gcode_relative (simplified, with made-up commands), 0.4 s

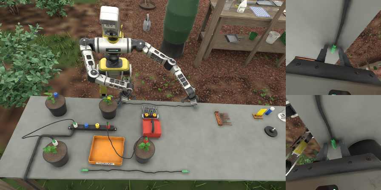R 391 40 16, -3 -39 -92, 100 -6 -1, 36. L 447 699 17, 4 48 -88, -100 10 0, 36. Base. Camera 1372 25 1295, -63 13 -76, 10 99 9

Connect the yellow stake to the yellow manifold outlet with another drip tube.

T1 G91 G1 X0.4 Y0.6 Z-0.4 A0.0 B0.0 C0.0 S0.4
T2 G91 G1 X0.2 Y-0.2 Z-0.4 A0.0 B0.0 C0.0 S0.2
